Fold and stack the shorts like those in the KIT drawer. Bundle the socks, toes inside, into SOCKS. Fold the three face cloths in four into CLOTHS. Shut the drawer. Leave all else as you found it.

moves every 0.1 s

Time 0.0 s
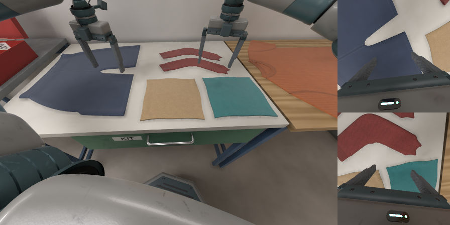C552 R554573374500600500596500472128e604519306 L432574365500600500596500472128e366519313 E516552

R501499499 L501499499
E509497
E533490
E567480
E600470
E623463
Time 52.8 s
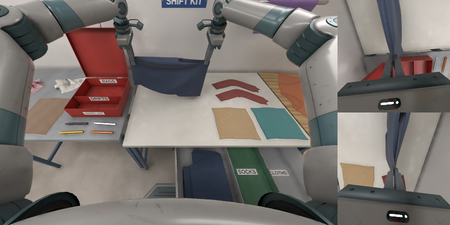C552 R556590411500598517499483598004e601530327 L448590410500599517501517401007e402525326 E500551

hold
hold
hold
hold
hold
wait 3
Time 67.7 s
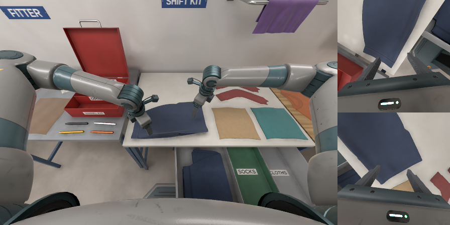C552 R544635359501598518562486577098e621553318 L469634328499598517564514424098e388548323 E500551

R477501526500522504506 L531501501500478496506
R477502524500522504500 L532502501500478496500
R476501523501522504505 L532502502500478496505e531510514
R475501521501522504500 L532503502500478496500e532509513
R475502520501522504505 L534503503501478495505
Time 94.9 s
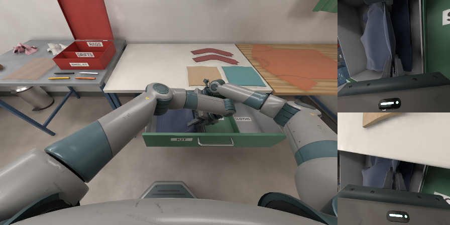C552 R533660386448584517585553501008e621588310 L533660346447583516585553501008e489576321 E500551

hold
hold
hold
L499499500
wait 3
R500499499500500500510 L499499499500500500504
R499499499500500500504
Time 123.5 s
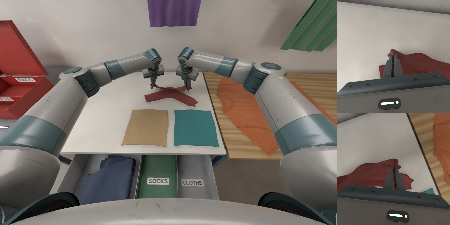C552 R534633410518594530586500448006e586562333 L471633418487590541595500531004e417567333 E500551

R501495470e517498495 L499494470
R501498482 L499497482
hold
hold
hold
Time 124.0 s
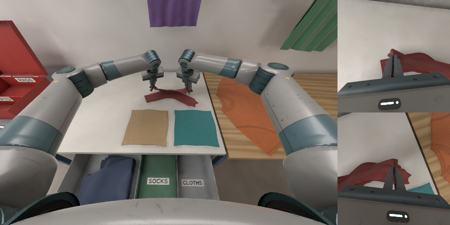C552 R535632402518594529586500448006e591562331 L471632411487591540595500531004e412566332 E500551

hold
hold
hold
R499503495 L500504495
R499508491 L500509491
R499513487 L500513487
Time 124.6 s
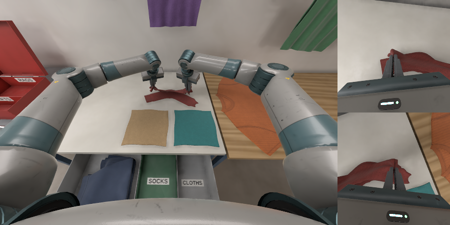C552 R534633401518594529586500448006e591562331 L471633410487591540595500531004e412567331 E500551

R499514487 L500513487
R499514487 L501514487
R499513489 L500514489
R499513490 L500514490
R500513491 L500513491
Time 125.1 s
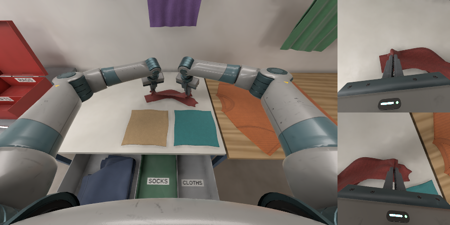C552 R534639397518594529586500448006e593566330 L471638406487591540595500531004e410570330 E500551

R500513492 L500513492
R500512492 L500513492
R499512493 L500512493
R500512493 L500512493
R500512494 L500512494
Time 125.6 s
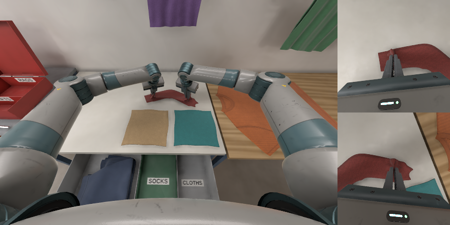C552 R534645394518594529586500448006e594570330 L471644403487591540595500531004e409574329 E500551

R500511495 L500511495
R500508497 L500508497
Re497500501
hold
hold
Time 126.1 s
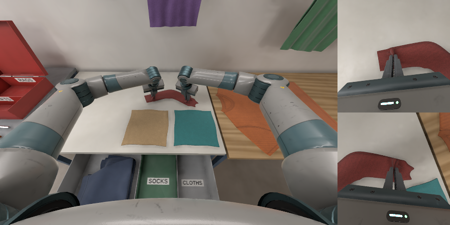C552 R534648394518594529586500448006e594571329 L471648402487591540595500531004e409576329 E500551

hold
hold
hold
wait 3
R503499497500500500509 L497500499500500500511
R506500496500500500524 L493501499500500500526
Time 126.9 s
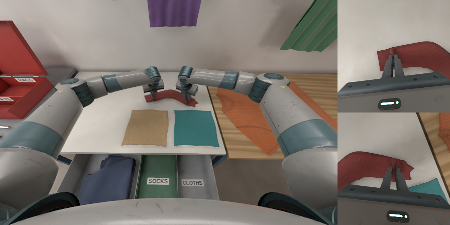C552 R534648393518594529586500448015e594571329 L471648402487591540595500531006e409576329 E500551

R508501495 L490501498
R508501494500500500515 L490500497500500500515
R508500494 L490500496
R508500493500500500515 L490500495500500500515e494498499
R509500493 L490500495
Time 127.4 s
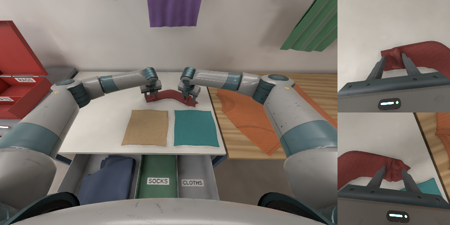C552 R538649391518594529586500448060e597571328 L467649401487591540595500531060e406576327 E500551

R508499493 L491498495
R508494493 L492493494
R507488493500500500505 L492488493500500500505
R508480492 L492480492
R509475491500500500505 L492475490
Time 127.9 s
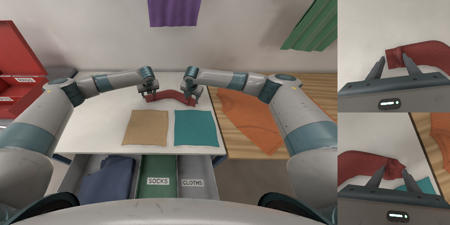C552 R541645389517594529586500448070e602570327 L464645399487591540595500530065e401574326 E500551

R511472489496500502500 L489472488497502500500
R514473487492500505505 L483471485494504499503
R518474485488500507500 L476470483491506498500
R523474484487500508505e523484491 L468469480490507497500e469478489
R528472483487500508500 L461468477489508497500
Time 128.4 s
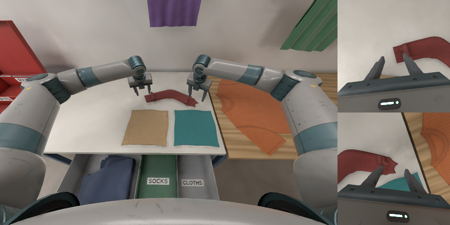C552 R548635384510598518586500449080e609564324 L455633393492594533597500524068e392567323 E500551

R530473484487500508500 L458467476490508498500
R522480487 L468475481493506498500
R512488493494500503500 L482485489496503499503
hold
hold
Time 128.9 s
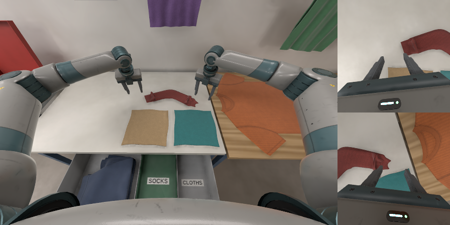C552 R555629381504600508586500449080e617560320 L446626388496596526598500518071e381562318 E500551

hold
hold
hold
hold
hold
R483501509
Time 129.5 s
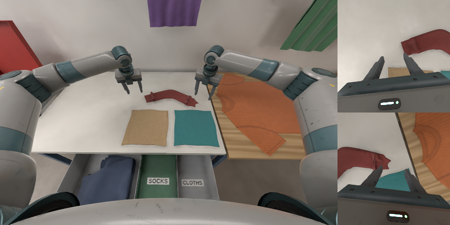C552 R555629380505600507586500448080e617560320 L445626388495597526598500518071e381561318 E500551

R466502519499500501500
R453505526498500502500
R451507528497500502497
R455509526
R460510523498500501500
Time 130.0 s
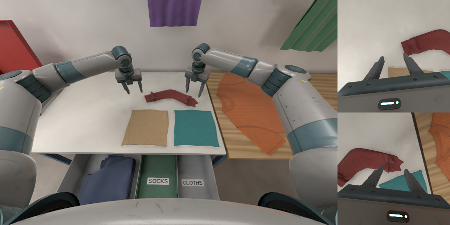C552 R541631388503600504586500448077e600562329 L446626388495597525598500518071e382561318 E500551

R467512519499500501500
R472513515499500502500
R480515511499500502500e470506508 L500499499
R486516507498500502500
R493518504
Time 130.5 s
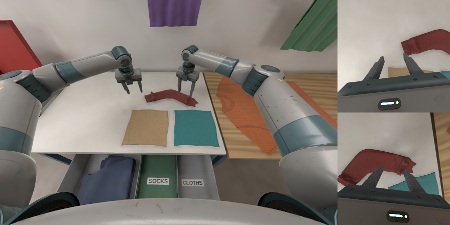C552 R528637396501600501586500449077e586565333 L445626388495597526598500518071e381561318 E500551

R496520501
R499523499
R500524499
R501518499
hold
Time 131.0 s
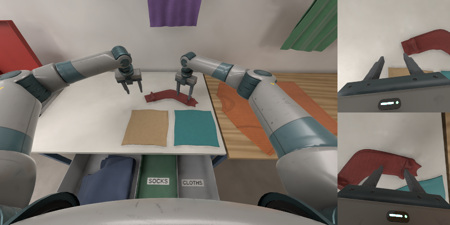C552 R527646396500600500586500448077e583570332 L445626388495597526598500518071e381561318 E500551

hold
hold
hold
R500502499
R500505499
R500508499
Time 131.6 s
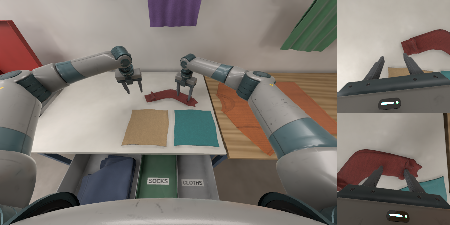C552 R527647397500600500586500448077e583571332 L445626388495597526598500518071e381561318 E500551

R500508499
R500509499
R501508498
R501506498
R501503498500500500497
